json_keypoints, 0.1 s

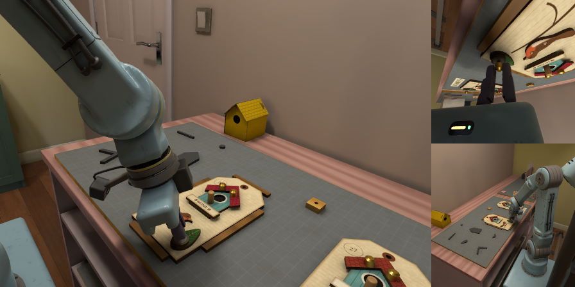R 330 -197 54, 27 -21 -94, 60 80 0, 13. Base. Camera 132 -457 332, 65 64 -40, 72 -69 7
{"arm": {"points": [297.7, -172.8, 167.0, 319.7, -210.6, 54.0, 339.6, -184.4, 53.9]}, "base": [0.0, 0.0, 0.000]}

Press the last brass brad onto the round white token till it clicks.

{"arm": {"points": [297.8, -172.8, 162.9, 323.6, -205.4, 49.9, 335.7, -189.5, 49.8]}, "base": [0.0, -0.1, 0.000]}
